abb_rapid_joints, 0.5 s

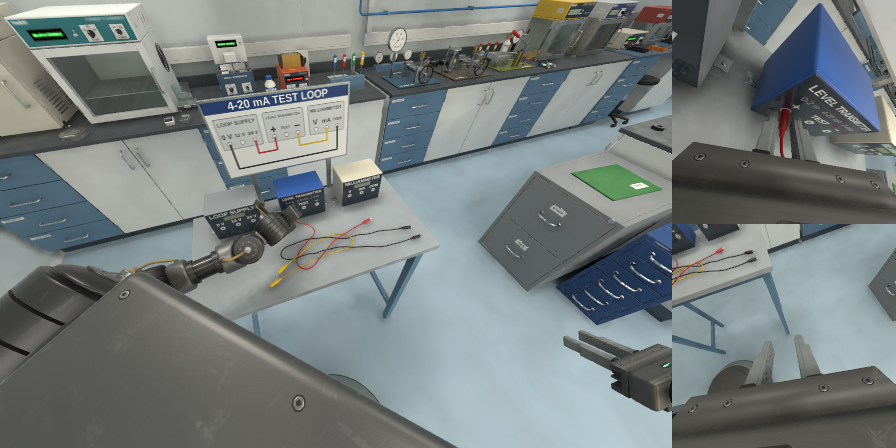R joints 45 89 -66 132 -29 -10 -100, 430 -362 167, 54 46 -71, 64 -76 0, 30. L joints 8 44 -31 112 19 -66 -94, 560 418 62, 76 30 -58, 62 -60 50, 19. Torso joints 816. Head 25 49. Camera 121 33 659, 59 27 -76, 42 -91 0
T_ROB_R: MoveAbsJ [44.7,88.8,-65.7,131.5,-28.7,-10.3,-99.8], vmax, fine, tool0;
T_ROB_R: g_MoveTo 29.6;
T_ROB_L: MoveAbsJ [8.1,43.8,-31.3,112.4,18.9,-66.3,-94.3], vmax, fine, tool0;
T_ROB_L: g_MoveTo 18.7;
Set_torso [816.3];
Set_head [24.8,49.3];

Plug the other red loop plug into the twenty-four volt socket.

T_ROB_R: MoveAbsJ [44.7,88.8,-65.8,131.5,-28.6,-10.3,-99.9], vmax, fine, tool0;
T_ROB_L: MoveAbsJ [8.1,43.8,-31.5,112.7,19.2,-66.5,-94.6], vmax, fine, tool0;
T_ROB_L: g_MoveTo 29.6;
